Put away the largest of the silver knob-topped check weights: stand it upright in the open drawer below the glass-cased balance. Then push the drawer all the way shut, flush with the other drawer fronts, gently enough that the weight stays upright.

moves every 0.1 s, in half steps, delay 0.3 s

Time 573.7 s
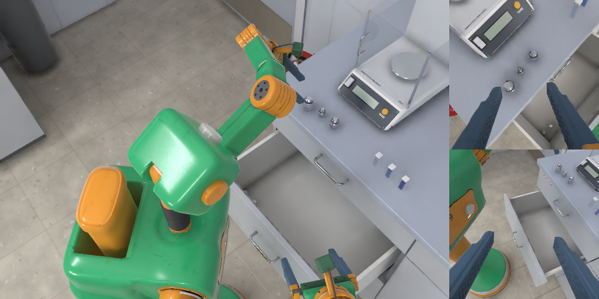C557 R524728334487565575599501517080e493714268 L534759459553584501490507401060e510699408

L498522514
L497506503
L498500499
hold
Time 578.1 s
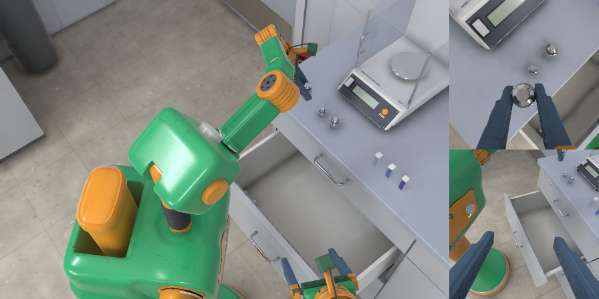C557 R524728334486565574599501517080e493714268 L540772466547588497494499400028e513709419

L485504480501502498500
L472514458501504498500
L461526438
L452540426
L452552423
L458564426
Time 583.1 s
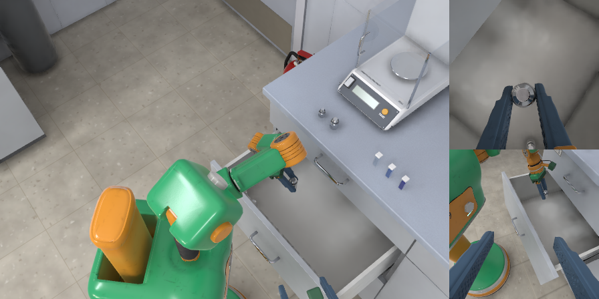C557 R524772334486565575599501517080e493757267 L533853438547588489476500403028e521763416

R496536499e502538501 L498536499e501536498
R496536499e502538501 L497534500e500536497
R498540499e502540501 L497538500e501540498
R498538499e502538501 L498536499e501538498
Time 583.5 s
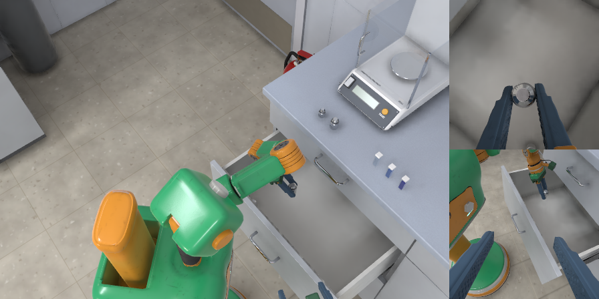C557 R524781334486565575599501517080e493766267 L533862438547588489476500403028e521772416

R497538497e500538500 L498536499e500536500
R497540497e500540500 L498538499e500538500
R498538499e502540501 L498536499e501538498
R498536499e502538501 L498534499e500536497
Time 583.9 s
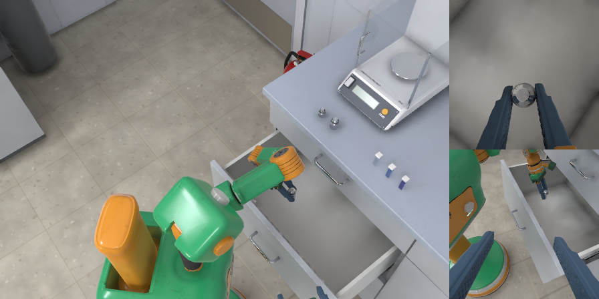C557 R524789334486565575599501517080e493774267 L533871438547588489476500403028e521780416

R497538497e502538501 L498536499e501538498
R497538497e502538501 L498536499e500538500
R498536499e502538501 L498534499e498536499
R497538500e502538501 L498536499e500538497
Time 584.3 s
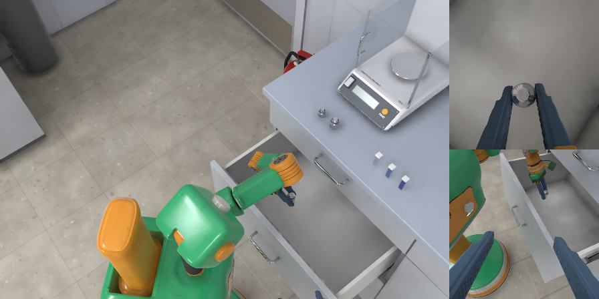C557 R524798334486565575599501517080e493783267 L533879438547588489476500403028e521789416

R497540500e502540501 L498536499e501540498
R498536499e502538501 L498534499e500536497
R498528499e502534504 L497528500e498532496
R497522497e500528506 L497520500e498524496
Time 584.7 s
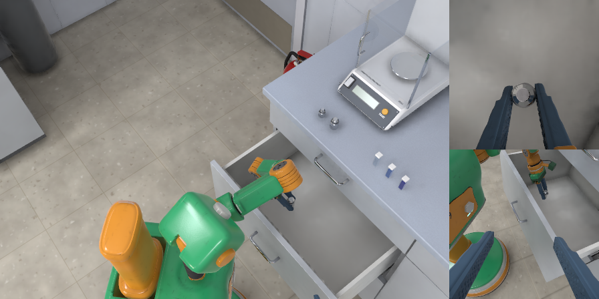C557 R524806334486565574599501517080e493791267 L533888437547588489476500403028e521797416

R497516497e500518503 L498512499e500516497
L498506499
hold
hold
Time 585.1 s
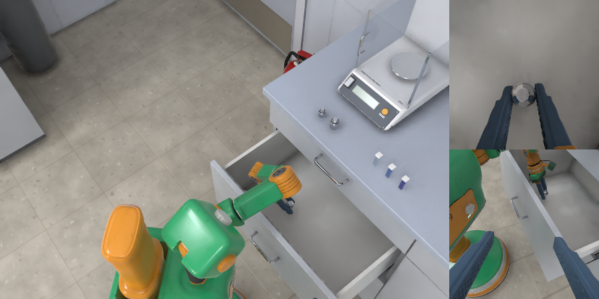C557 R524813334486565575599501517080e493799268 L533894438547588489476500403028e521804415

hold
L498514499
L498526499
L500526500
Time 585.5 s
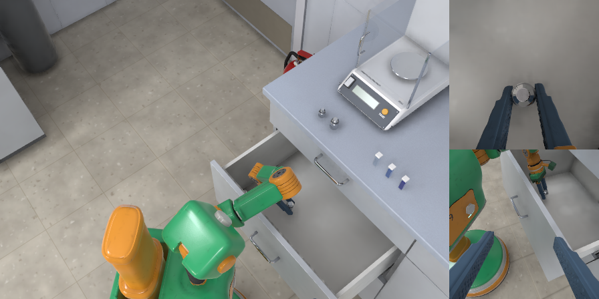C557 R524813334486565575599501517080e493799268 L533895438547588489476500403028e521805415

L500520500
L497514500
L497512500
L498510499
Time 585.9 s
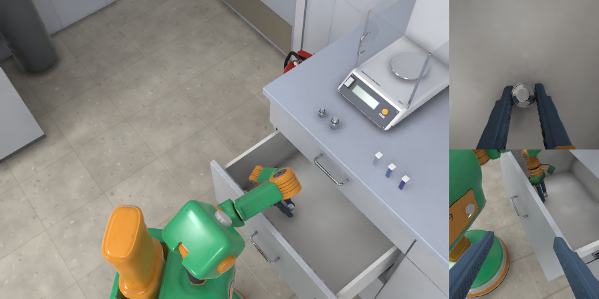C557 R524813334486565574599501517080e493799268 L533900438547588488476500403028e522809417

L498508499
hold
hold
hold
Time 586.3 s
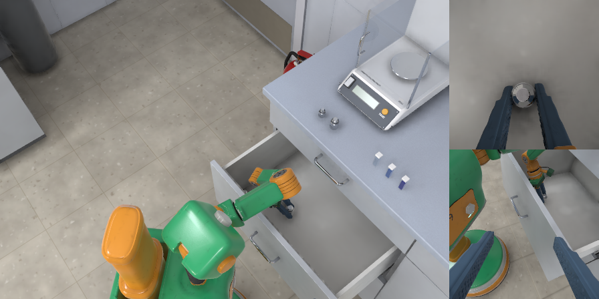C557 R524813333486565575599501517080e493799268 L533903438547588489476500403028e522811418

hold
L498502499
L498502499500500500527
L498500499
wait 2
L500496500
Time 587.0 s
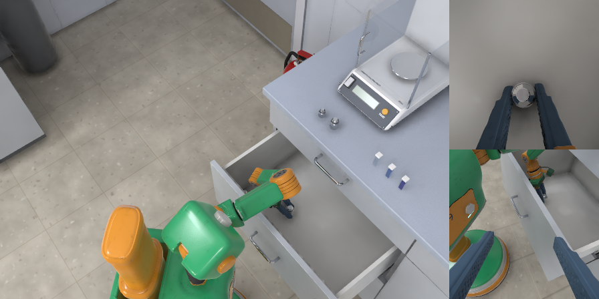C557 R524814333486565575599501517080e493800268 L533903438547588489476500403032e522811418

L500478500
L497456500500502500500
L495432503500504500500
L492412506499504502496e485438474
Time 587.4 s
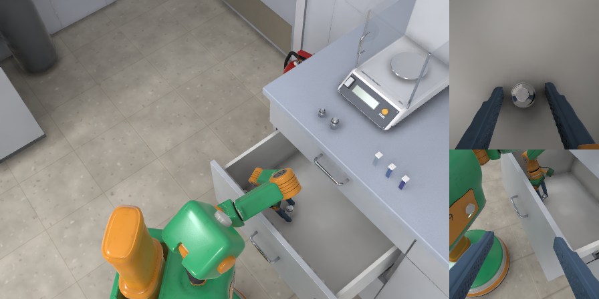C557 R524813333486565575599501517080e493800268 L533903438547588489476500403055e522811418

L488404511499506502500
L484402516497510500484
L480404520494514500500
L475406523496514502483
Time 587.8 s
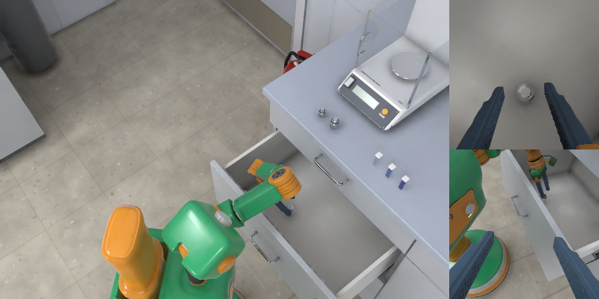C557 R524814334486565574598501517080e493800268 L532888438546588488474500403051e520801413

L464410522497514503500
L453412515497514503488
L442418504500510503500
L431426492503506503495
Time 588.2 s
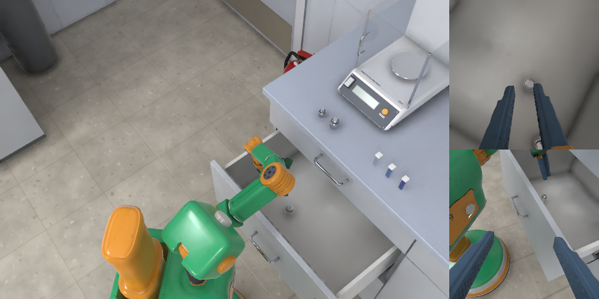C557 R524814334486565575598501517080e493800268 L527867443544588482466497406018e515791411

L425434481503502503500
L421440473503500503500
L417448465505496504500
L416456460506494505500
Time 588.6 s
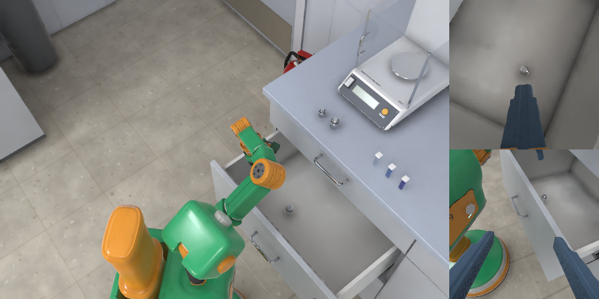C557 R524814334486565575598501517080e493800268 L515849444541589480459498409000e508784411

L413464458506494505500
L410474455503494505500
L412494452498490506500
L418518452494486508500
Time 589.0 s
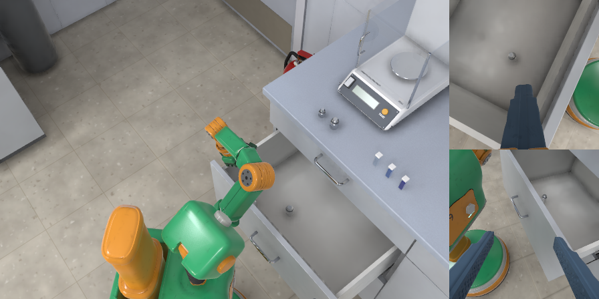C557 R524814333486565574598501517080e493800268 L497837438541590486463502407000e500777404

L437546460488486508500
L460566469485486508500
L480570480485486508500
L494560492488488508500
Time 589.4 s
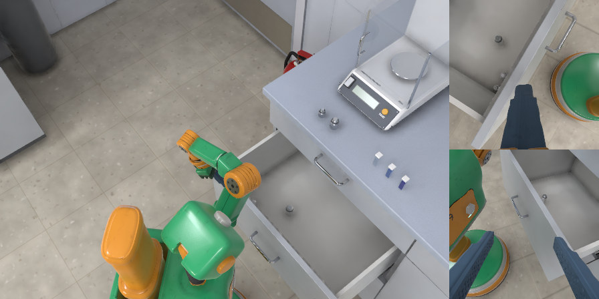C557 R524814333486565575598501517080e493800268 L479835428540591491471503404000e491772400

L506540502492492506500
L514522512496496505500
L511510509
L503502503500500500500
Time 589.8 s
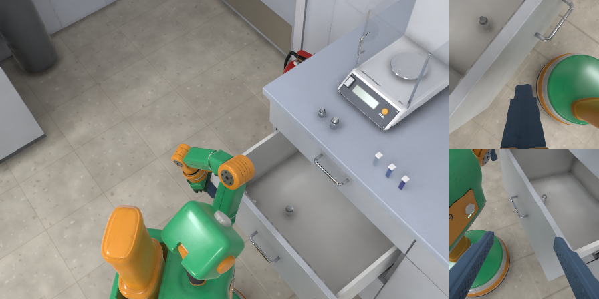C557 R524814333486565575599501517080e493800268 L474850424538591486481492402000e489772407

hold
hold
L508500506
L517500514501498498500
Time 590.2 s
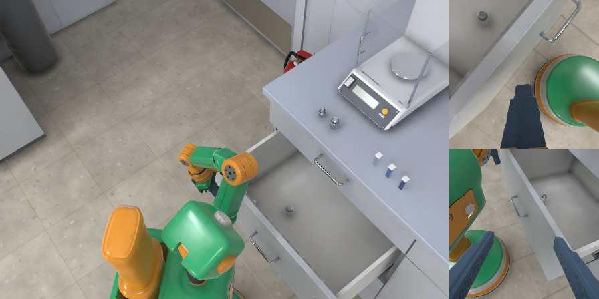C557 R524814333486565575599501517080e493800268 L477853425536592484483490402000e491773409

L520500517
L520500517
L520500517
L523500516501500496500
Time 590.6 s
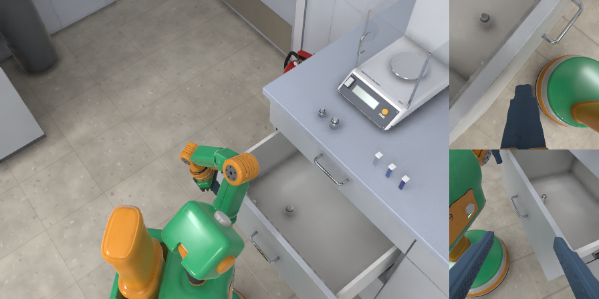C557 R524814333486565575599501517080e493800268 L478852427537592484483490402000e492774409

L526500519501498493500e508506509
L532500524502498491500
L539500528503498490500
L544500532502496488500
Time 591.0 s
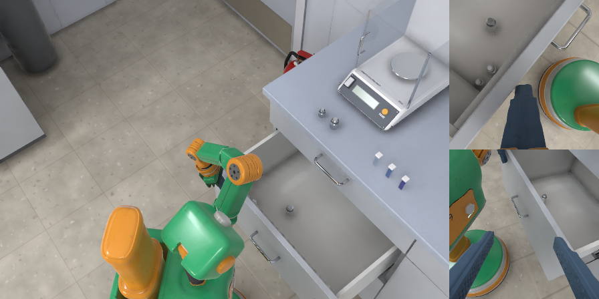C557 R524813333487565575599501517080e493800268 L483853430537592484483490402000e494775410

L552500538502496486500
L559500542506496484500
L564500546506496484500
L564500546506496484500
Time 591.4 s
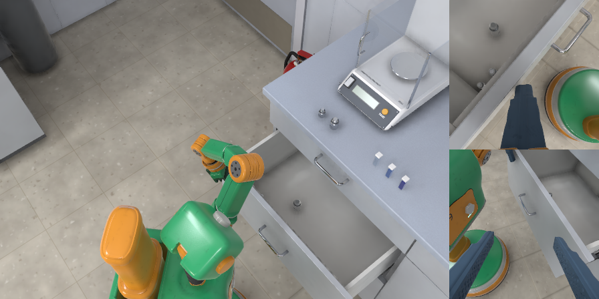C557 R524813333487565575599501517080e493800268 L490853436542589485485491402000e495776412

L565500547507496482500
L565498547507494482500
L564498546509494484500e510512513
L562498547510494485500e521520515
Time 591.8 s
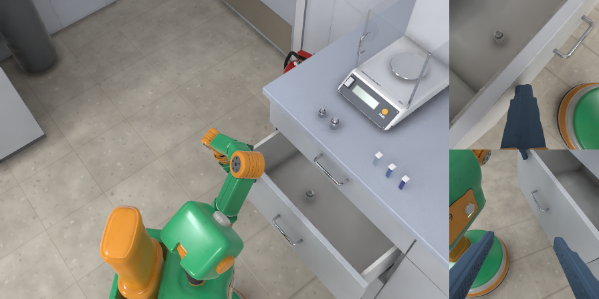C557 R524813333487565575599501517080e493800268 L503853445551585489486495401000e496778415

L559498545510494485500e520518514
L555498541510494485500
L546496536509496486500
L538496529508496491500
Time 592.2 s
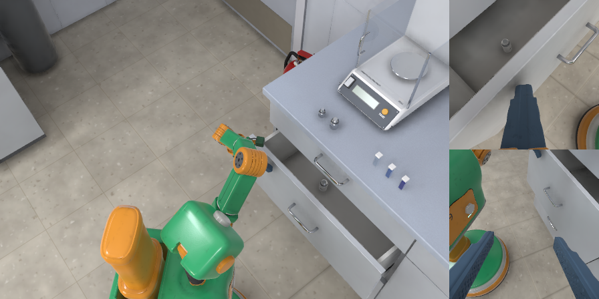C557 R524813333487565575599501517080e493800268 L516853455561579495490501401000e499781418

L532496524506496492500
L526496519
L520496517
L517496514503500497500
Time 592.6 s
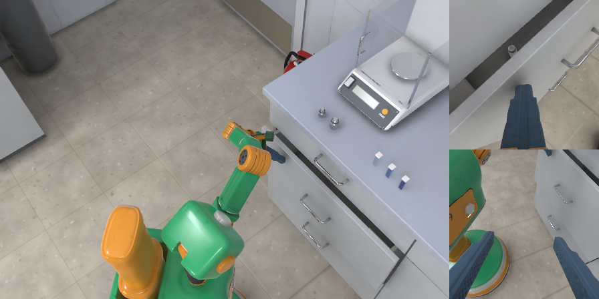C557 R524813333487565575599501517080e493800268 L526853462567574501493508401000e501783420

L515496513
L514496512
L512496510
L511496509
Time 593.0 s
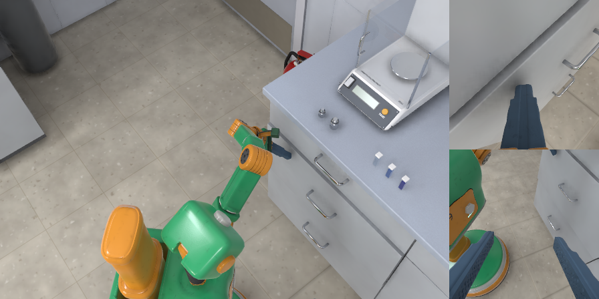C557 R524814333486565575599501517080e493800268 L531853465568573502494509401000e501784422

L512496510503498497500
hold
hold
L490490499503500497510
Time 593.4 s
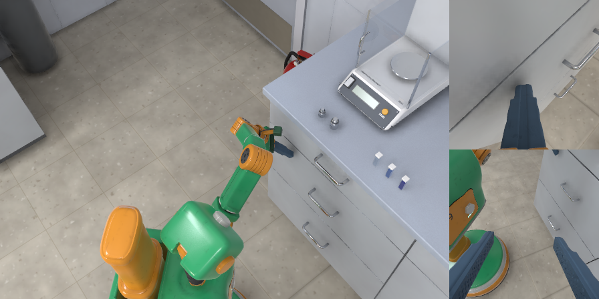C557 R524813333487565575599501517080e493800268 L532853467568574502493508401000e502785423

L471484488501500498540
L452476483
L441472480501498498540
L438472477501500498536
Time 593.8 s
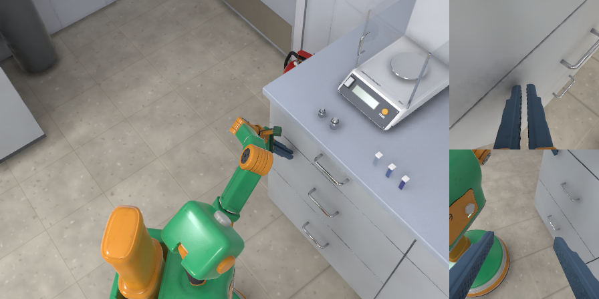C557 R524814333486565575599501517080e493800268 L531852465568574501493508401017e502785422

L444474476501500498519
L459480481e494492492
L473486485
R500500500 L485494490
